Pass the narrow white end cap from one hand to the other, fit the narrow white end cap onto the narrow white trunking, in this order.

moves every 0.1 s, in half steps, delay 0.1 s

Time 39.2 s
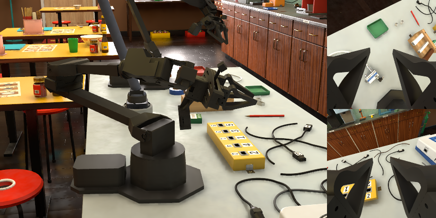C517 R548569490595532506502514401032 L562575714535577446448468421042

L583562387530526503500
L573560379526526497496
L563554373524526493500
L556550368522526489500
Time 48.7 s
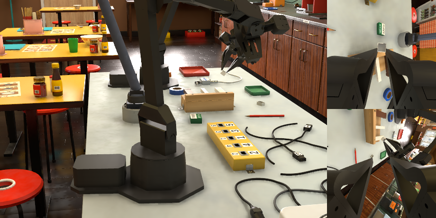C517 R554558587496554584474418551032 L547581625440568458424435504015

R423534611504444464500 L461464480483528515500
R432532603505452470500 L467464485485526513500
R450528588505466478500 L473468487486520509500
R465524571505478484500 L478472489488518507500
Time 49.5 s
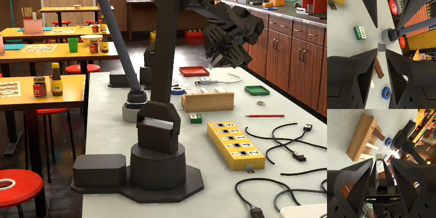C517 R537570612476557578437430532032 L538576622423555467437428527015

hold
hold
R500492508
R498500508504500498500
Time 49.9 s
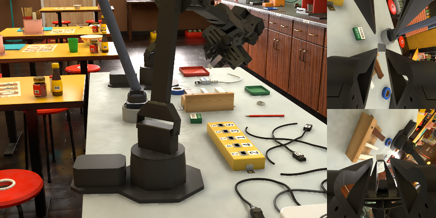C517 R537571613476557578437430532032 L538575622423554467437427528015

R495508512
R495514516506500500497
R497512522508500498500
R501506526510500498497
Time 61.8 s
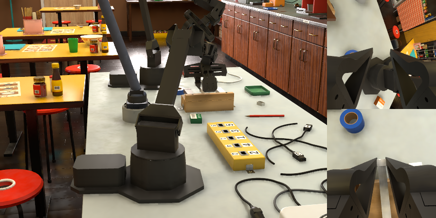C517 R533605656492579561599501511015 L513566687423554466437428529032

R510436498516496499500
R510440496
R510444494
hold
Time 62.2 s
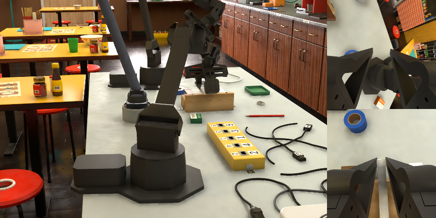C517 R533605656489577563599502514015 L513566687423554466437428529032

hold
hold
hold
R508444498
R508444496
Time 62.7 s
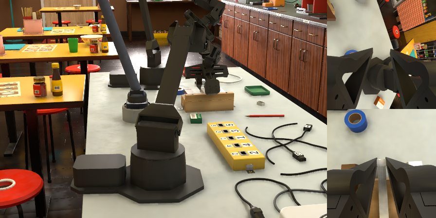C517 R533605655489576564599502514015 L513566687423554466437428529032

R510446494
R512448491508502496500
R512450489
R514450489
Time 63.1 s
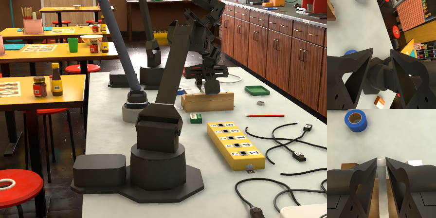C517 R534605655489576564599502514015 L513566687423554466437428529032

hold
hold
hold
R508468498504500498500
R504482502502500498500
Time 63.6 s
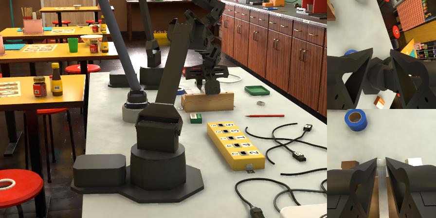C517 R534605654490576565599501514015 L513566687423554466437428529032

R502486504
R500486506
R498484506504500498500
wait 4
R498484506504500500515
hold
hold
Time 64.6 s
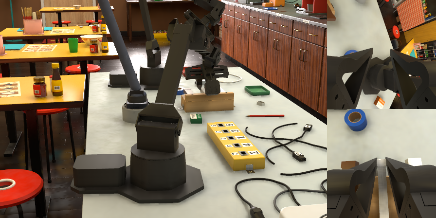C517 R534605654490576565599501514017 L513566687423554466437428529032

hold
R502478506504500498500
R506468502506500498500
R508450496506502498500
R509426488508502496500
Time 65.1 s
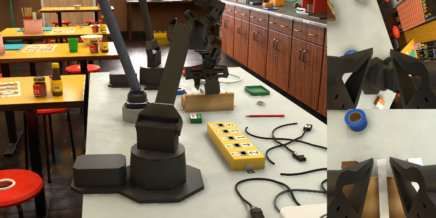C517 R534605654490576565599501514030 L513566687423554466437428529032

R509394478
R507348470512500497500
R506316464
R504308460514500495500
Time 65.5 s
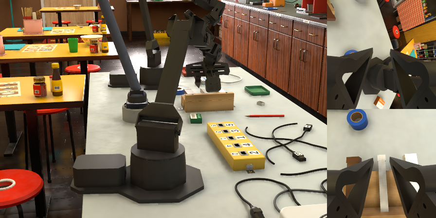C517 R534600650490577564599502514030 L513566687423554466437428529032

R502320462514500495500
R503342472516500495500
R503370482
hold
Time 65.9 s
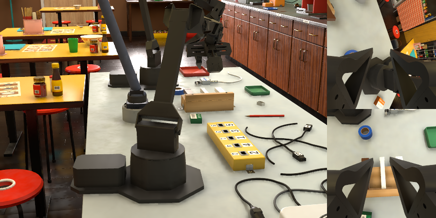C517 R534582646490575565599501514030 L513566687423554466437428529032

hold
hold
hold
hold
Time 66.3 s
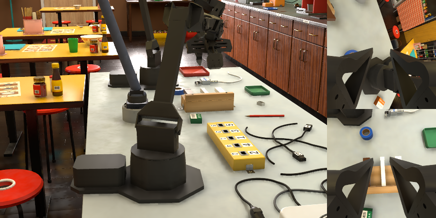C517 R534580645490575565599501514030 L513566687423554466437428529032

hold
hold
hold
hold
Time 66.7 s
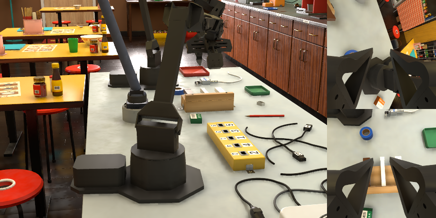C517 R534580645490575565599501514030 L513566687423554466437428529032

hold
hold
hold
hold
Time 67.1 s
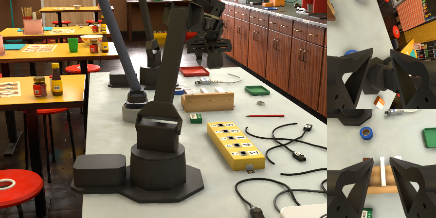C517 R534580645490575565599501514030 L513566687423554466437428529032

done
